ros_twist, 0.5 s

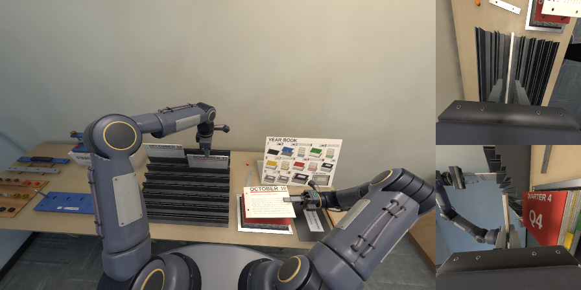R 370 -295 938, 0 99 -15, 3 -15 -99, 5. L 533 80 1068, 0 0 -100, -100 0 0, 26. Base. Camera 55 3 1594, 71 4 -70, 5 -100 0

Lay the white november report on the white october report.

right_twist: {linear: {x: 0.000, y: -0.001, z: -0.031}, angular: {x: -0.01, y: 0.05, z: -0.01}}
right_gripper: {position: 0.000}
left_twist: {linear: {x: 0.000, y: 0.000, z: 0.000}, angular: {x: 0.00, y: 0.00, z: 0.00}}
left_gripper: {position: 0.026}
cmd_vel: {linear: {x: 0.000, y: 0.000}, angular: {z: 0.000}}
